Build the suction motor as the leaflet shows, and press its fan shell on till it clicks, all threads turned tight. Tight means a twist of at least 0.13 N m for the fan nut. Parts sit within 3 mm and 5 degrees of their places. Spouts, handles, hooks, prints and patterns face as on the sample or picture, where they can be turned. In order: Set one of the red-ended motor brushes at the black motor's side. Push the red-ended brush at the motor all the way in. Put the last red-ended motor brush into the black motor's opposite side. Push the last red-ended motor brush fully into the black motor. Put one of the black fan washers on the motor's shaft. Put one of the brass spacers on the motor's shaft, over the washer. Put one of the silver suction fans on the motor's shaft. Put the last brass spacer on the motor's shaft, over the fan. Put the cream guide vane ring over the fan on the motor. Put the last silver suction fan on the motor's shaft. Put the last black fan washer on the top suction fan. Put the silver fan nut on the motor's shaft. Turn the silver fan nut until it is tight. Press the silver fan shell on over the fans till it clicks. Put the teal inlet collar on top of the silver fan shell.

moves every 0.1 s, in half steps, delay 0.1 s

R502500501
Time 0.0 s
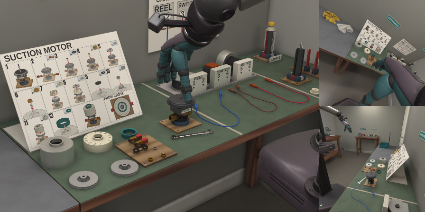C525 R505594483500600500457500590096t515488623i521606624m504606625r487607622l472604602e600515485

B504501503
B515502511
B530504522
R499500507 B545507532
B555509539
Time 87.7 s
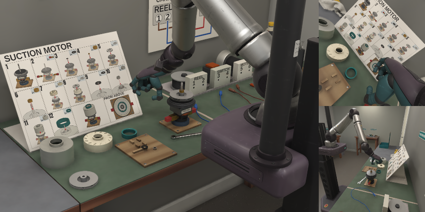C525 R486666623497600503413496549027t516518607i517576608m507544574r490540566l479539559e513546557

R380538429498482499500e450534466
R380538429498482499500e450536466
R383540429500482497500
R391546435500482497500
R405554443500482497500
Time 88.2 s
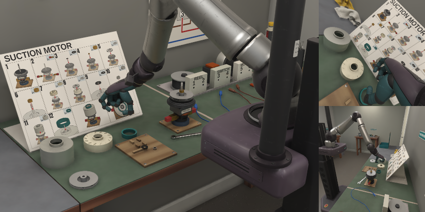C525 R462674609498600501408498538027t516518607i517576608m507544574r490540566l479539559e504552550

R436558462498484499500
R466556479498486499500
R489540491
hold
hold
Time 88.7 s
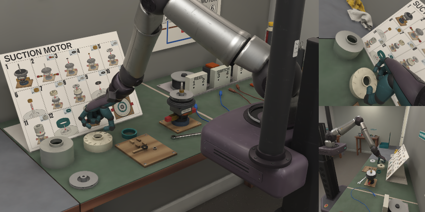C525 R449685602500600500404500529027t516518607i517576608m507544574r490540566l479539559e497561550

hold
hold
R503510500
R503520500
R503526500
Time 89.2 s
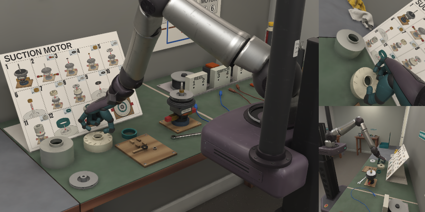C525 R449687601500600500404500528027t516518607i517576608m507544574r490540566l479539559e497562550

R503526500
R503524500
R503520500
hold
hold
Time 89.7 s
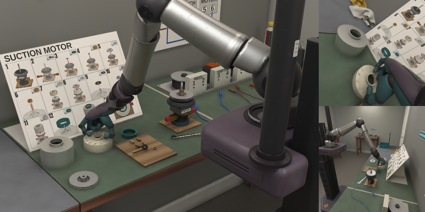C525 R449692601500600500404500528027t516518607i517576608m507544574r490540566l479539559e495566552

hold
Rt501505500i500495500
hold
Ri500495500
Ri501495501
Rt499497500
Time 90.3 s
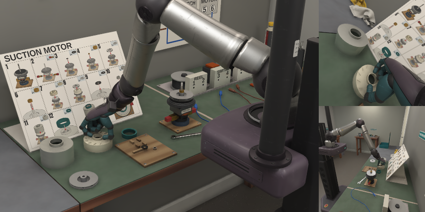C525 R449692601500600500404500528021t517522607i517571607m507544574r490540566l479539559e495567552

R503500500i500495501
Rt500501499i500498499
Rt500506499i500496498m500500497r500501498l500501498
Rt501509498i501495497r500500497l501500497
Rm500500497r500500497l501500497
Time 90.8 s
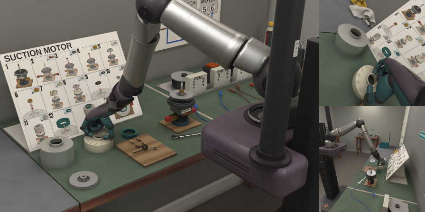C525 R449692601500600500404500528020t517520607i517567607m507544574r490540565l479539559e495567552

Rt500508498i501492497m500500497r500500497l501501497
Rt500507498i501491497m500500497r500500497l501500498
Rm500500497r500500497l500500498
Rm500500497r500500497l500500498
hold
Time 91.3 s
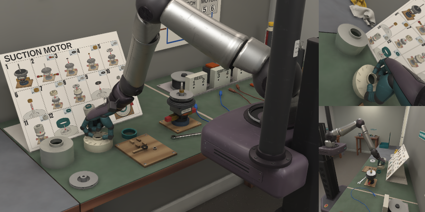C525 R449692601500600500404500528018t517523607i517568607m507544568r490540560l479539554e495567552

R503496500m500500497r500501498l500501498
R503476500500504500500
R506450499500508500500m500500497r500501498l500501499e511464483
R517416508500514500500e526436477
R535392517500516500500e540418475
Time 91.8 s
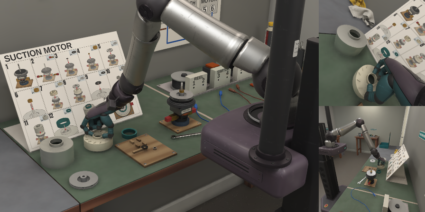C525 R449690602500600500404500530018t517523607i517568608m507544564r490541557l479540552e496565551

R563388534500518500500m500501499r499501499l500501499
R587398548500518500500
R606416560500516500500
R616430566500514500500
R622438568500512500500
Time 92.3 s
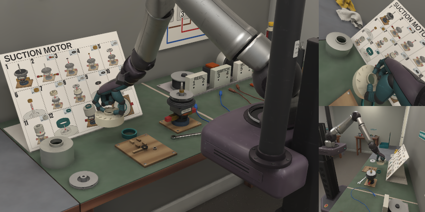C525 R461670608500600500408500540018t517523607i517568608m507545562r490542556l478542551e505549549

R624442569500510500500
R625442570500510500500
R625444570498510499500
R627444569498512499500e543478523
R627444569498512499500
